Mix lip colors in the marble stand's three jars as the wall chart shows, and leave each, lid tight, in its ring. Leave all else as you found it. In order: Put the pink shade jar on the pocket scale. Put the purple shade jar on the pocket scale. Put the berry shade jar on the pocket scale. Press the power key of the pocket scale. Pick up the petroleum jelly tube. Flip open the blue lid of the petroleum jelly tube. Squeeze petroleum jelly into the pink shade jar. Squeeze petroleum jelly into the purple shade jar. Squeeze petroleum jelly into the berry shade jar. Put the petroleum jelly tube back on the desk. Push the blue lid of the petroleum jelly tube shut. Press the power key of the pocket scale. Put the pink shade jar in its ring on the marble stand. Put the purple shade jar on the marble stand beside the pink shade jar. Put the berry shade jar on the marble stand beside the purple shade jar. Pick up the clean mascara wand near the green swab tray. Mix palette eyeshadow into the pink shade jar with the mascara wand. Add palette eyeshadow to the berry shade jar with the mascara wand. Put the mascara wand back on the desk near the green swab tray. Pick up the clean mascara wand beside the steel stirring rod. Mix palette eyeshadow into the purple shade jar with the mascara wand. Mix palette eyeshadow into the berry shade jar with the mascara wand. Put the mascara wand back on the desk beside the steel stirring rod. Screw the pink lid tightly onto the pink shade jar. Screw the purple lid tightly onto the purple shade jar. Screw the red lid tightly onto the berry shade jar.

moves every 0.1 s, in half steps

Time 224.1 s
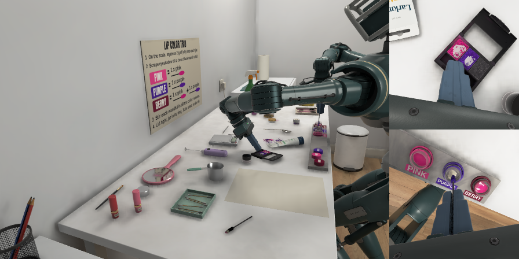C519 R639589549505600501474500596002e681527608 L559610501553582479463500407000e549544443

R500518500500498500500
hold
hold
hold
hold
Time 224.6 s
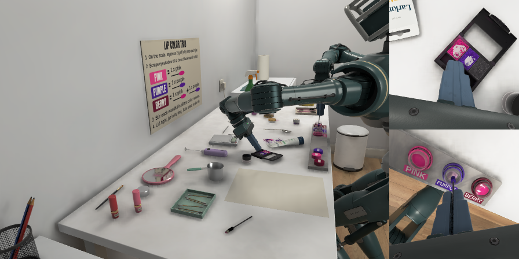C519 R639591549505600501473500596002e681528609 L559610501553582479463500407000e549544443

R497502499
R497506499
R500510500
R500512500
R500512500
